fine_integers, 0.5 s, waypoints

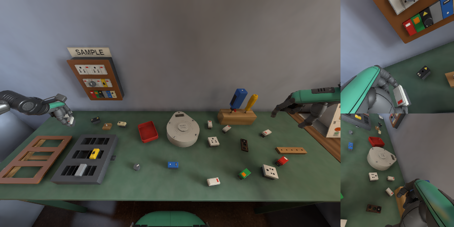R 412 -422 238, -2 -1 -100, 64 77 -2, 43, tips 15 7 125, 15 87 125, 6 44 74, -10 40 66, -22 39 59. L 520 508 118, -1 -1 -100, -94 -35 1, 25, tips 15 -18 124, 15 -72 125, 6 -44 66, -9 -40 59, -21 -40 53. Base. Head 0 38. Camera 133 0 537, 72 0 -70, 0 -100 0
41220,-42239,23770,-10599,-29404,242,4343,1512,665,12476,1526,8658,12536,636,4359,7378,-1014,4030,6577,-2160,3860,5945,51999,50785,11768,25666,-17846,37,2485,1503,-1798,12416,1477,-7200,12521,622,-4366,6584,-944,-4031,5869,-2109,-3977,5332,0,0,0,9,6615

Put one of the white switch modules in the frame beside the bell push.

41227,-42249,23771,-10600,-29408,250,4368,1511,687,12476,1528,8670,12537,637,4358,7387,-1017,4034,6581,-2144,3920,5922,48442,46055,11835,15550,-27103,225,992,1604,-4098,11916,1780,-5006,11922,623,-4470,6234,-1025,-4162,5646,-2120,-4102,5168,1,-2,0,2,6608
